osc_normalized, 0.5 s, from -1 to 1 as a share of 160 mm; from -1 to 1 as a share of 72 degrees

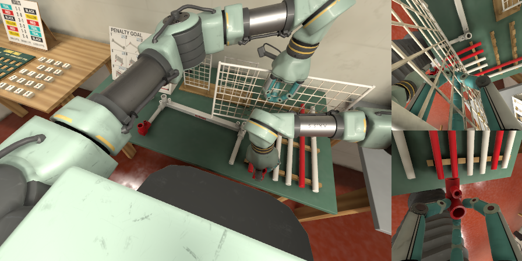R 361 -123 149, -3 -30 -95, -56 -78 26, 27, tips 0 -21 146, 18 11 146, -19 11 146. L 525 -79 334, 0 0 -100, 100 7 0, 0, tips 0 6 145, 6 -1 146, -4 -1 145. Base. Head 20 56. Camera 94 23 700, 52 19 -83, 34 -94 0

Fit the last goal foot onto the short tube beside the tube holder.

[-0.088, 0.526, -0.386, 0.000, 0.000, 0.000, 0.83, 0.000, 0.000, 0.000, 0.000, 0.000, 0.000, 0.000, 0.000, 0.000, 0.000, 0.005, 0.000, 0.000, 0.000, 0.000, 0.67, 0.000, 0.000, 0.000, 0.000, 0.000, 0.000, 0.000, 0.000, 0.000, 0.000, 0.000, 0.000, 0.000, 0.000]
